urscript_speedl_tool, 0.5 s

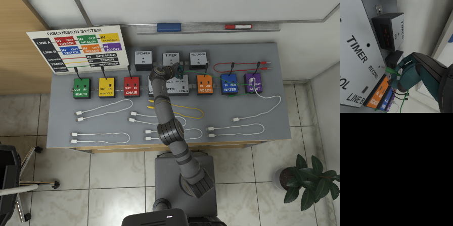R 92 1191 493, 69 70 -18, 13 13 98, 2, tips 15 28 90, 16 47 92, 5 38 52. Base. Camera 1280, 2 97 23, 100 -2 0

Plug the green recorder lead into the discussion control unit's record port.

speedl(in_tool([0.004, 0.001, 0.005, 0.02, -0.05, -0.07]), a=5)
rq_move(254)
set_thumb([0.000, 0.000, 0.000])
set_index([0.000, 0.000, 0.000])
set_middle([0.000, 0.000, 0.000])
set_base([0.000, 0.000, 0.000])
